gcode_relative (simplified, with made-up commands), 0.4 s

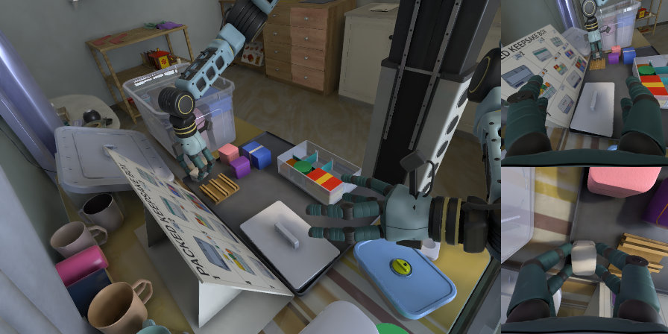R 500 -297 29, 0 1 -100, -31 95 1, 29, tips 19 -23 131, 19 22 131, -19 22 131, -19 -24 131. L 431 131 177, 31 -91 -28, -93 -24 -28, 112, tips 19 66 131, 19 -66 131, -19 -66 131, -19 66 131. Base. Camera 688 308 513, -40 -66 -63, -79 60 -12

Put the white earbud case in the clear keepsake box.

T1 G91 G1 X-26.3 Y42.9 Z42.6 A0.0 B-0.1 C-2.3 S14.1
T2 G91 G1 X0.0 Y-0.3 Z0.0
